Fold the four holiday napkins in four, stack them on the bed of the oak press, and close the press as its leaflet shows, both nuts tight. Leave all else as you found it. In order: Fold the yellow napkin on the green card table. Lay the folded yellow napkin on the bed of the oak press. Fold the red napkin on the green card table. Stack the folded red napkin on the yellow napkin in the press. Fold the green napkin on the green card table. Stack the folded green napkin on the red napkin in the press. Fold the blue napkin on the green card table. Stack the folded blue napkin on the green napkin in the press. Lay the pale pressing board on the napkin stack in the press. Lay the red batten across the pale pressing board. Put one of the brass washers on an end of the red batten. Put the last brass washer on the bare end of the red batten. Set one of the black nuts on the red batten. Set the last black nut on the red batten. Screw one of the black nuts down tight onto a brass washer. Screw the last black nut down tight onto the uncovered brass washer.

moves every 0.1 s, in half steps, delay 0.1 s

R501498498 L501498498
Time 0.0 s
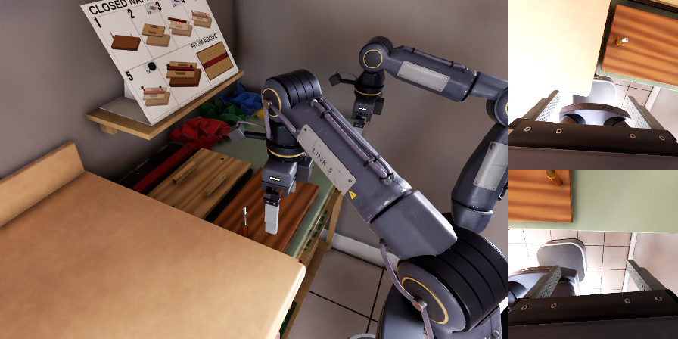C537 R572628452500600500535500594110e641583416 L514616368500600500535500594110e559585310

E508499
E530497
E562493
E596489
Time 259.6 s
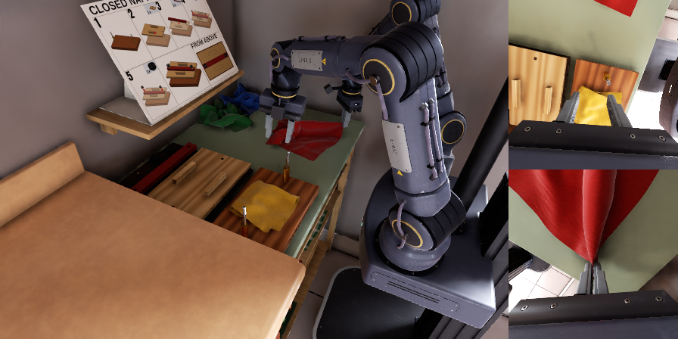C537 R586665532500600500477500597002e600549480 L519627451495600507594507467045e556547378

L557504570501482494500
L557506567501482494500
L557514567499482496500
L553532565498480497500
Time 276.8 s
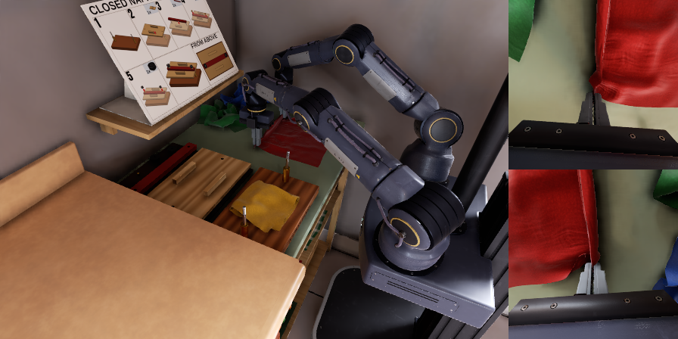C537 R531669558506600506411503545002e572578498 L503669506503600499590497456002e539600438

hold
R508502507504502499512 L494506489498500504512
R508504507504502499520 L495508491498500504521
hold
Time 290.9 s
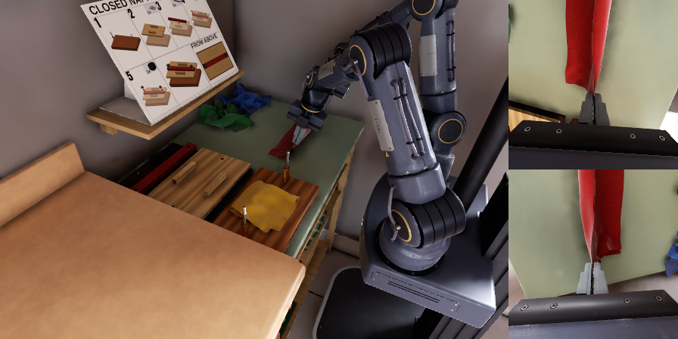C537 R567654545479596516413474542002e614546488 L536654485477597511586526457002e560555413

R535532480504500505500 L534534481503500508500
R534532481503500508500 L534534481502500506500
R534532481503500508500 L534534481502500506500
R531526484 L529528482
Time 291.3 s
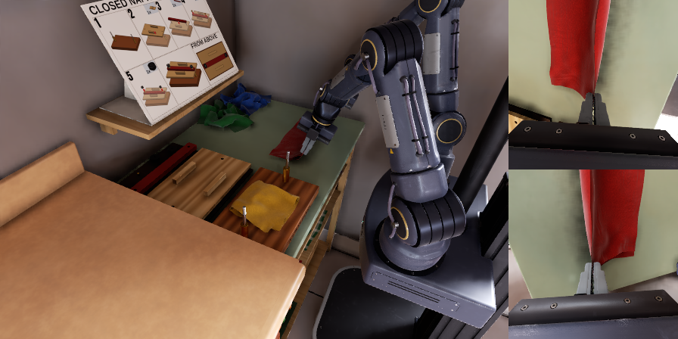C537 R574662542475595519414469541002e619545490 L543662482473595514585531458002e566554415

R525520486501500502500 L525520486502500503500
R520516487501500502500 L521516488
R520516487502500503500 L523516487501500502500
R523516487 L523516487502500503500
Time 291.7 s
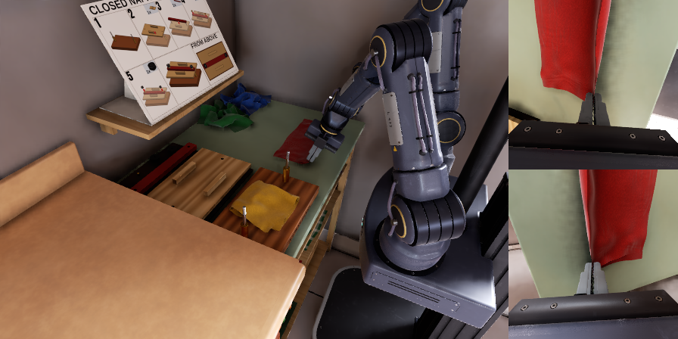C537 R579666539473594520415467541002e622546493 L548666479471594515585533458002e571554417

R521514488501500502500 L520516487
R514508492500500503500 L511508491
L505502496
hold
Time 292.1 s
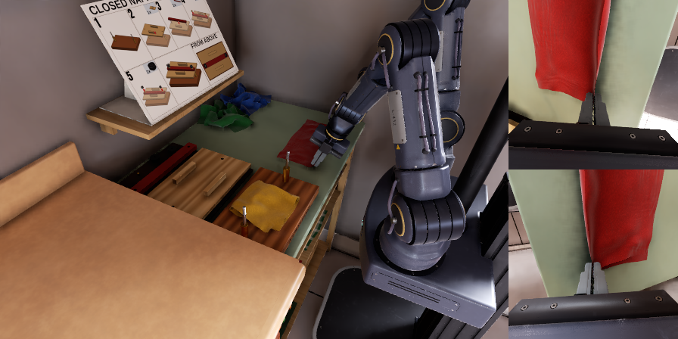C537 R583669538472594520415466541002e625546495 L551669477469594516584534458002e575554418

hold
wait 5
R500498497502500499511 L502500499500500500511
hold
hold
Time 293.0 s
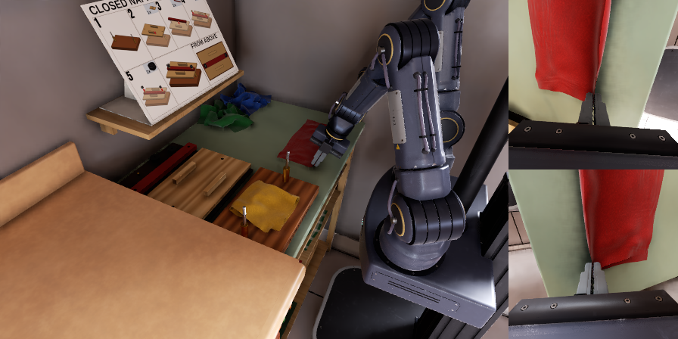C537 R582669537472594520415466541002e625546495 L552669478470594516584534458002e575554418

R503498498
hold
hold
R502498499500500500505 L502498496501500502505
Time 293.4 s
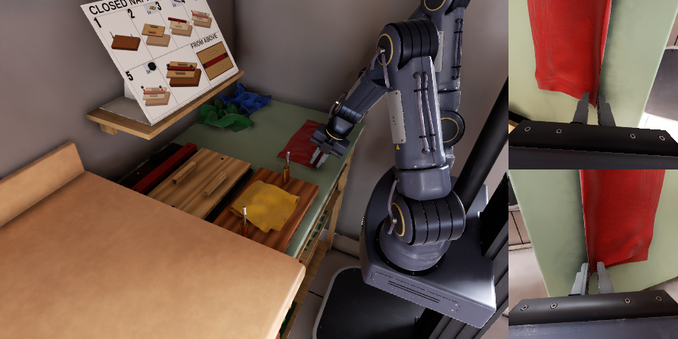C537 R583669537472594521415466541013e625546495 L552669478470594516584534458013e574554418

hold
R502498496501500502504 L503498498500500500504
R502498496 L503498498
hold
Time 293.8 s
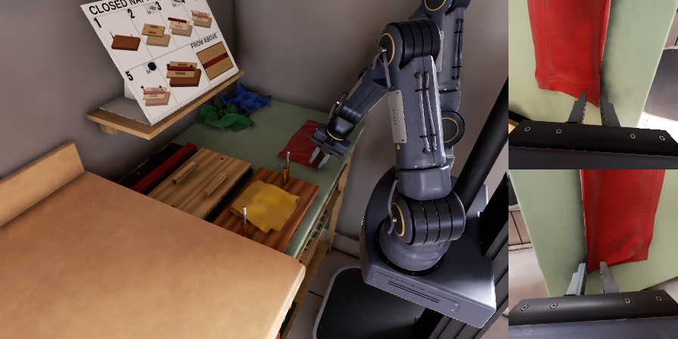C537 R583669537472594521415466541022e625546495 L552669477469594516584535458022e575554418

R505498496 L505498496
R508498494 L508500494
R514498492 L513500490
R515498491 L515498491
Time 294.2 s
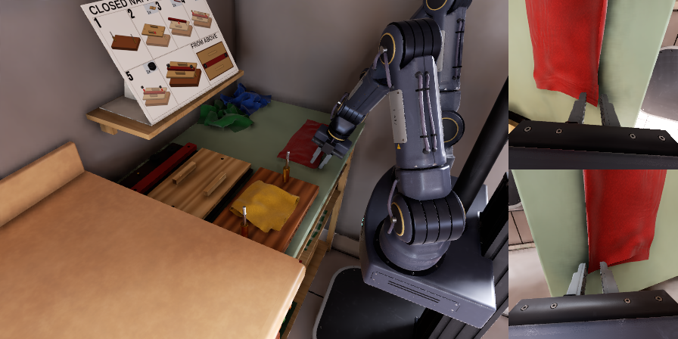C537 R584669537472594521415465541022e626546495 L553669477469594516584534458022e576554418

R515498491 L515498491
R515498491 L515498491
R514498489 L515498491
R511488491497502500500 L512488493499502498500
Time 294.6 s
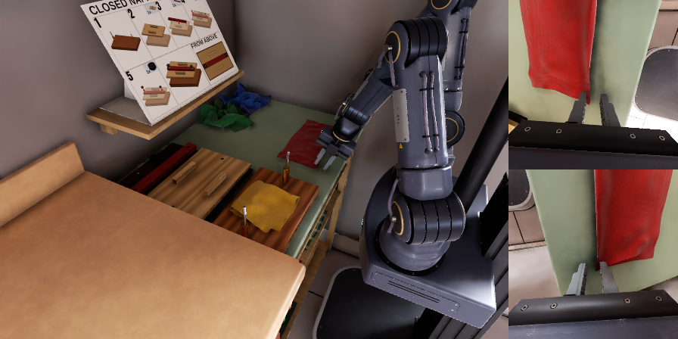C537 R587669535472594521415465541022e629546495 L556669475469594516584534458022e578553417

R502470496494506495500 L505472496495506496500
R496454501494510492500 L497456500492510493500
R493446501493512491500 L493446501491512489500
R496448501491512492500 L493448501491512489500
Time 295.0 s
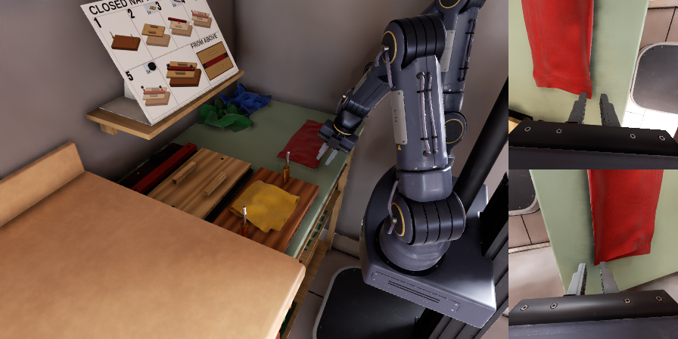C537 R588663535476595518416470546022e631544489 L557663475473595513583530453022e574551413

R497466500495508494500 L497468500
hold
hold
hold
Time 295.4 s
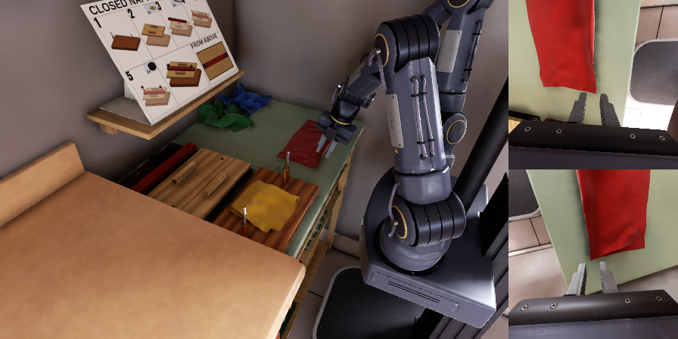C537 R587657535481597516418475551022e634543486 L556657475478597511582525448022e569550409

hold
L500498497
L499500498
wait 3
R495496491496512501503 L490496513496514498503
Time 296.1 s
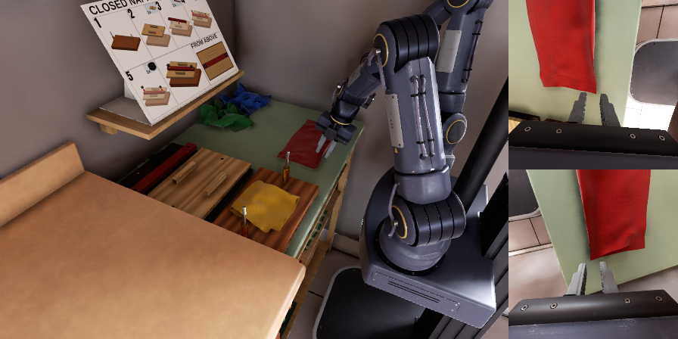C537 R587657535481597516418475551022e634543486 L556657475477597511582525448022e569550409

R492496483492526503506 L480494530494526495506
R490496480491532502500 L475494540492532493500
R490496477491532502509e476498478 L478492540492534493509
R490496477490532503500e476498478 L477492538492534496500
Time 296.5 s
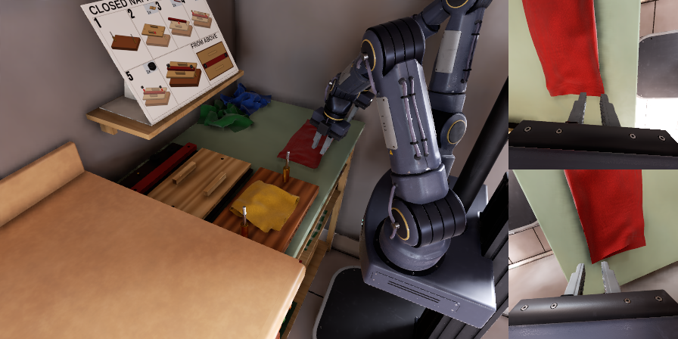C537 R585657533482597515426477563028e632542484 L553657481482598510574521436028e563553411

R490496477490532503503 L477492538492532496503
R491496479491532502500 L477492538494532495500
R491496479491530502503 L477494538492532493503
R491496479490530503500 L477494538492532493500
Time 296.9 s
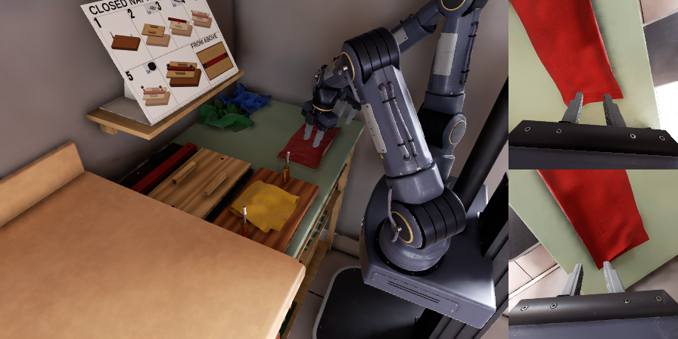C537 R583656529483598512444480581034e627542480 L547655490488599508556513419034e556559416

R491496479490532503503 L477492538494532495503
R491496479491532502500 L477492538494532495500
R490496477492530503500 L478494537492532496500
R484500477492532503500 L486500534495534496500
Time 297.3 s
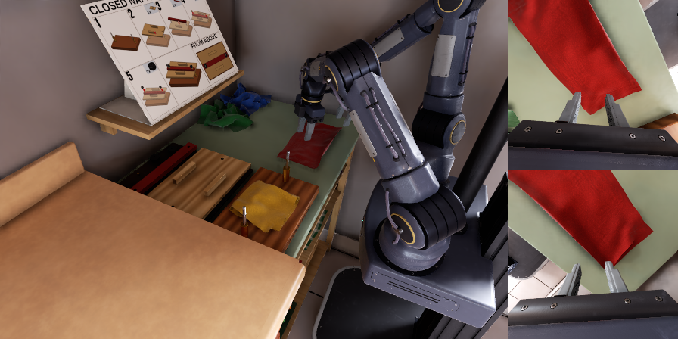C537 R581656525484598509465486592040e623542476 L542654498494600504536506407040e550567423

R480504475492534503503 L496506531498534497503
R479506473494534502500 L500510530499532496500
R480506475494532502500 L501510527499532496500
R480506475494534502500e461506469 L501510527499532496500
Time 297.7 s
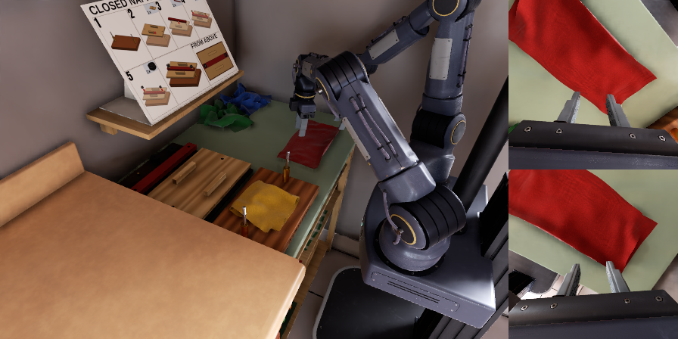C537 R577657520484598508488490599043e618542471 L540655506498600502513502401043e548576429

R479506473494534502504 L499510528499532496504
R479506473495534504500 L500512530499532496500
R480506475495534504500 L502512529499532496500
R482506473494534502500 L502510529498532497500
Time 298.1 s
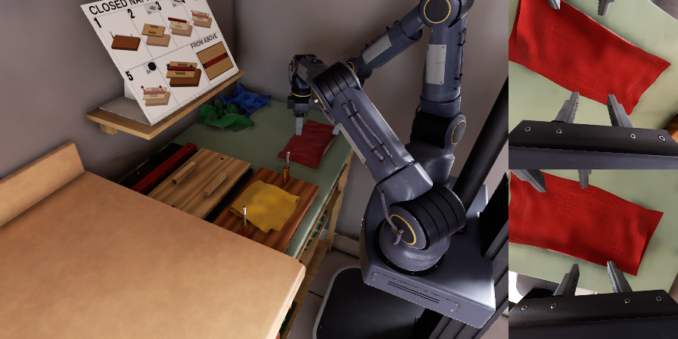C537 R572658515484598508514494599047e611544465 L540658512502600500489501401047e548584435

R479506473494534502503 L502510529498532497503
R479506473494534502500 L502510529499534496500
R482506476494530502500 L500508526500530497500
R488502484497520502500 L499506516500518497500
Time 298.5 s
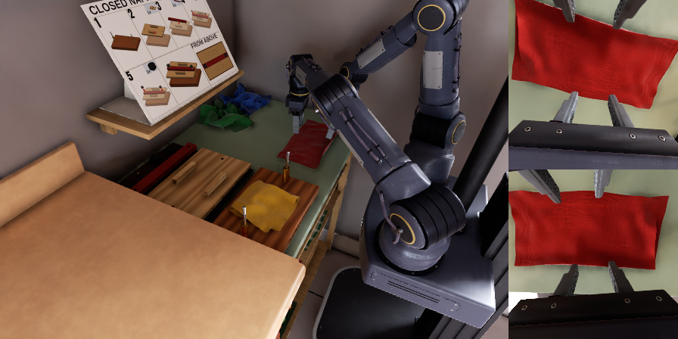C537 R568660510485599508538499592050e605546459 L540660519504600498465500406050e551594443

R497500492
hold
L500496497501500502500
L500498497
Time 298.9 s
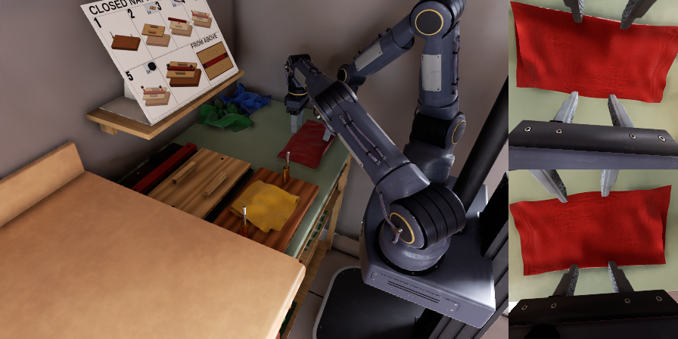C537 R567661508485599508546500589050e603546457 L540661521506600497458500409050e552598446

hold
L500502497
L502514499
L503528500
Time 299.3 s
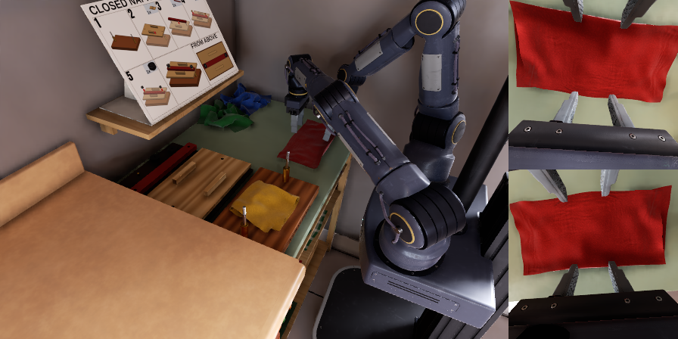C537 R567661508485599507546501589050e603546457 L540661521505600498457500410050e552598445

L502536503
L502534503500500500500
L501526502
L500516497
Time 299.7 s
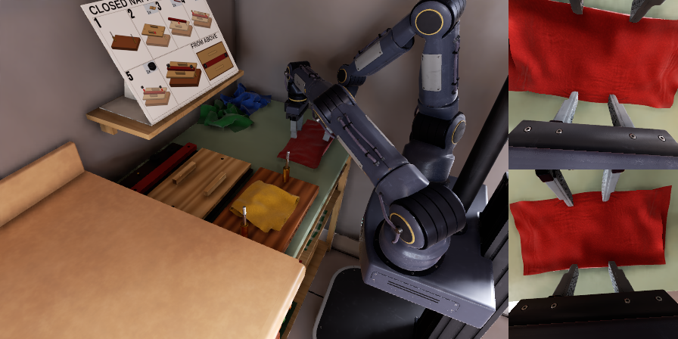C537 R567661508485599507546501589050e603546457 L540668522505600497457500410050e552602447

L500510497
L502510496
L506506495
L511502491
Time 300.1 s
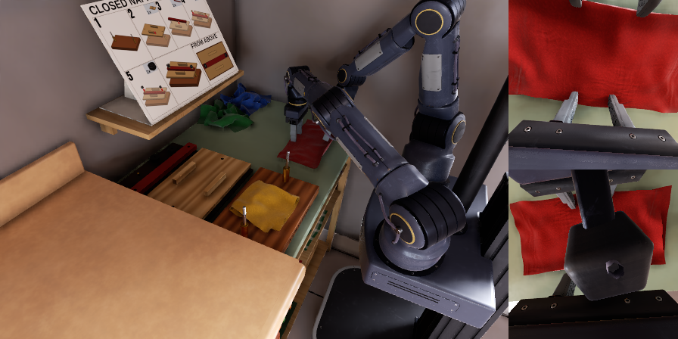C537 R567661508485599507546501589050e603546457 L540672522505600498457500409050e552603447

L515502491
L517502489
L517502489
L517500489499500498500
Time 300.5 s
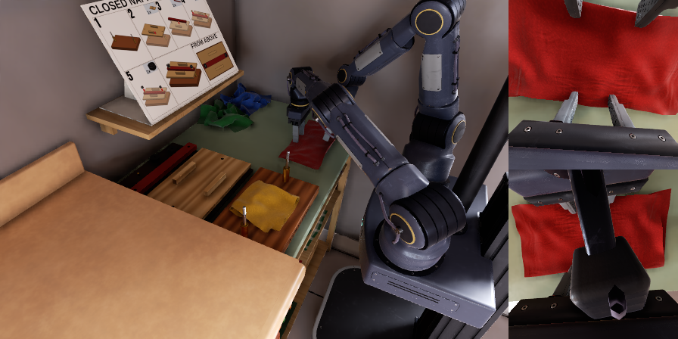C537 R567661508485599507546501589050e603546457 L543671521505600498458500409050e551600445

L512494493
L505488496
L494480502
L486476505
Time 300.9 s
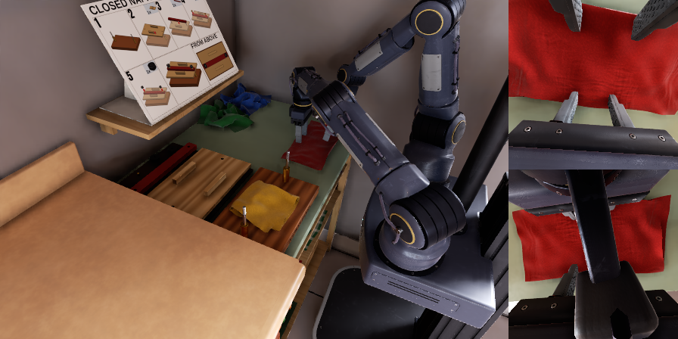C537 R567661508485599507546501589050e603546457 L545671520505600497458500409050e551598445

L490484503
hold
hold
hold
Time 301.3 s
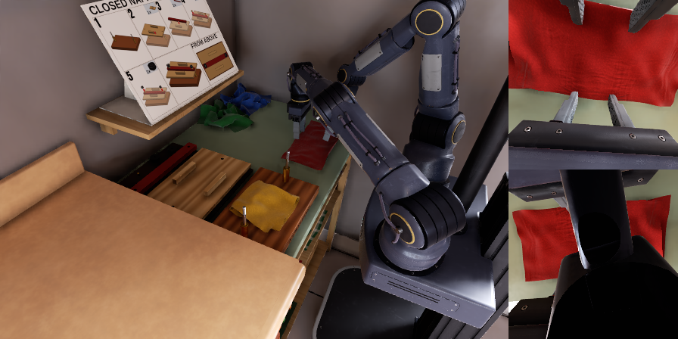C537 R567661508485599507546501589050e603546457 L543668521506600497457500409050e552599446

hold
hold
L500496497
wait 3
R506512495 L505502496501500502500
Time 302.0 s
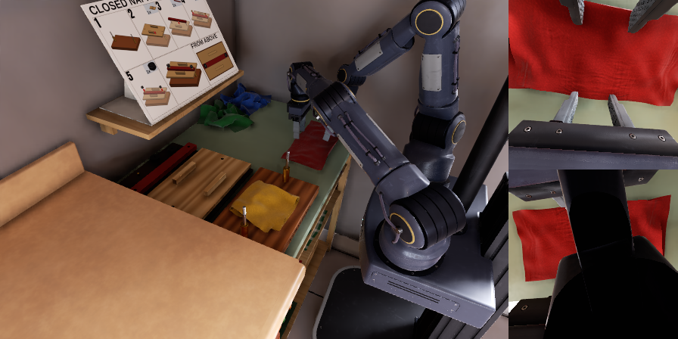C537 R567661508485599507546501589050e603546457 L543667521505600497458500409050e552599446

R511528491 L511506494501502502500
R514536489e479506516 L514508492502504503500
R514534489e479508516 L514508492
R508524491e485506517 L508506494
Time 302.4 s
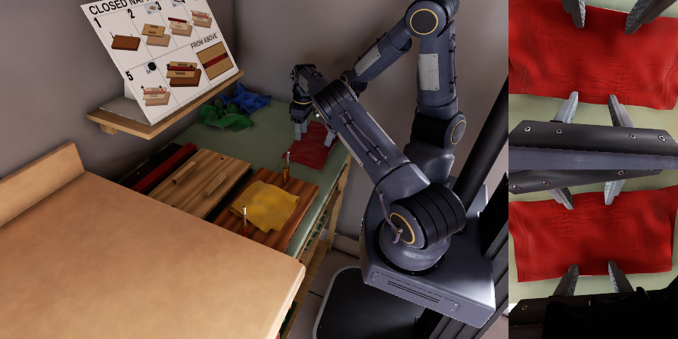C537 R569667507485599507546501589050e601547459 L545669520504600498456500410050e551597445

R504514495e491504515 L502508496
R502510499e493504511 L500510497
R502510499e492504509 L500510497
R500508497e492504509 L500508497
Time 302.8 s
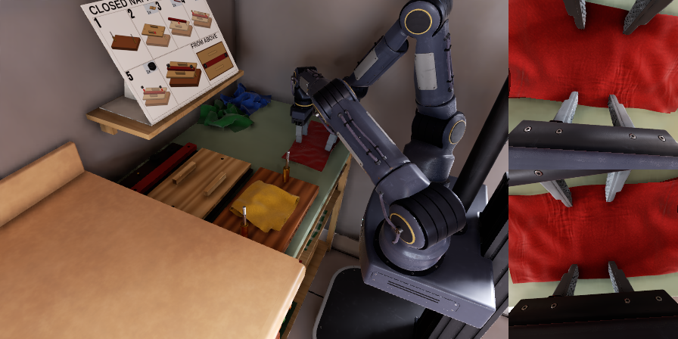C537 R569670506485599507546500589050e599548462 L545671520504600498456500410050e551596444

R500506497e492502509 L500506497
R500504497e495502506 L500506497
Re496502505
hold
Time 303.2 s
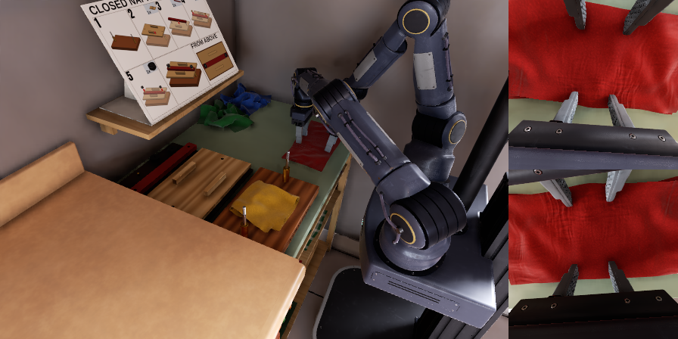C537 R569671506485598508546500589050e598548463 L545672520504600498456500410050e551597444

R502504499499500498500
hold
hold
R500504497500500500494 L500506497500500500494
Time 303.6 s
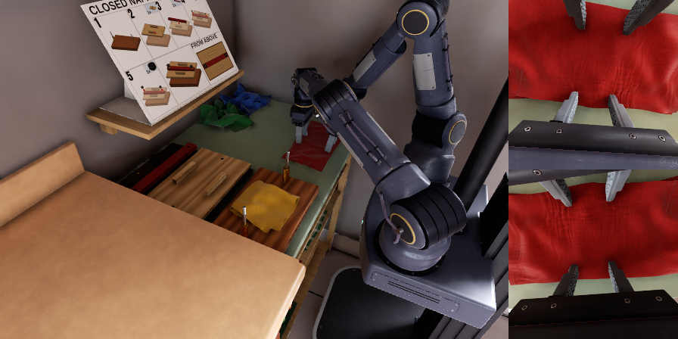C537 R569671506485599508546500589050e598548463 L545672520504600498456500410050e551597444

hold
R502502499500500500493 L500506497500500500494
R502502499500500500504
hold
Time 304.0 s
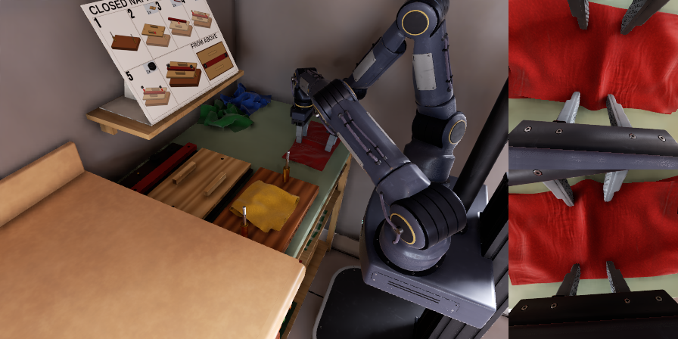C537 R569671506485599508546500589043e598548463 L545672520503600498456500410044e551597444

hold
R502504499500500500495 L502506499500500500494
hold
R502502499500500500494
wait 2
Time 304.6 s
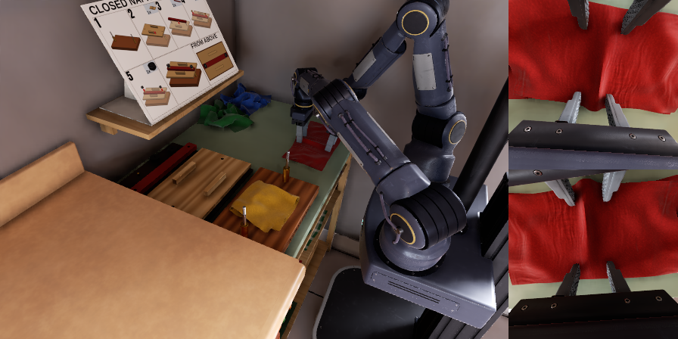C537 R569671506485599508546500589040e598548463 L545672520503600498456500410039e551597444

R500504497
R500504497500500500495 L500506497500502500494
hold
R500504497500500500493 L500506497499500498494
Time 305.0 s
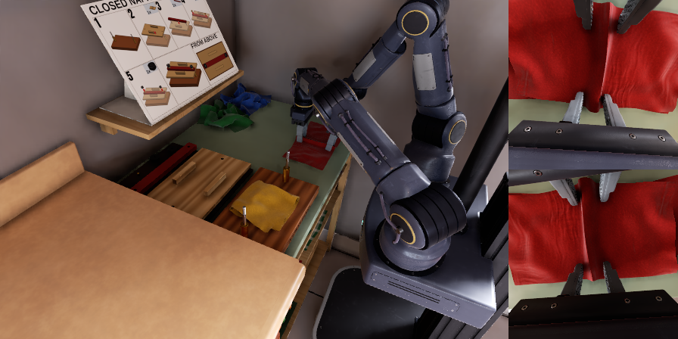C537 R569671506486599508546500589033e598548463 L545672520503600499456500410033e551597444

hold
hold
R502504499498500501495 L503506498500500500494
hold
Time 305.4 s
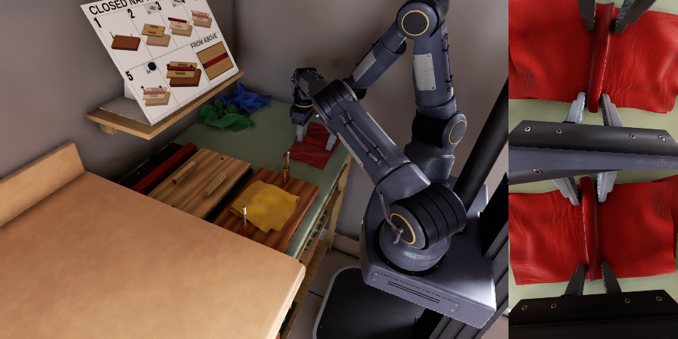C537 R569671506486599508546500589022e597548462 L545672520504600498456500410022e551597444

hold
hold
R500504497500498500494 L500506497500500500495
hold
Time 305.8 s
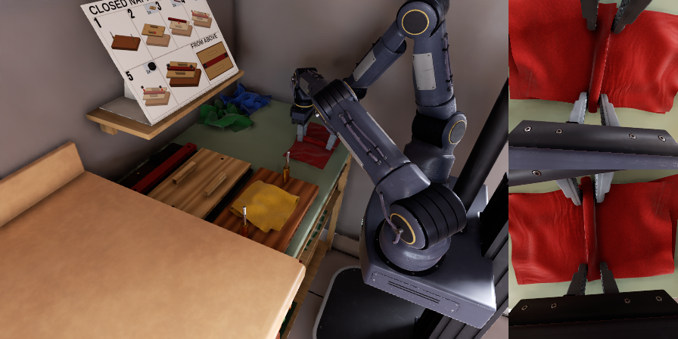C537 R569671506485599507546500589017e598548463 L545672520503600498456500410017e551597444

R500504497500500500500
hold
R500504497500500500494 L500506497499500498494
hold
